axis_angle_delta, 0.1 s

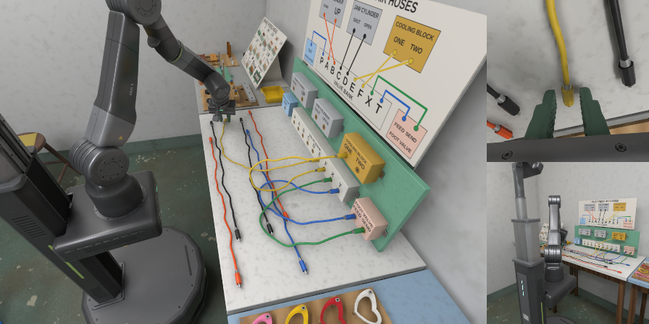R 515 298 822, 19 39 -90, -90 43 0, 25. Base. Camera 278 -635 1439, 24 70 -68, 94 -33 0

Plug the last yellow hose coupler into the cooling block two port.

position: 0.1 0.2 -0.4
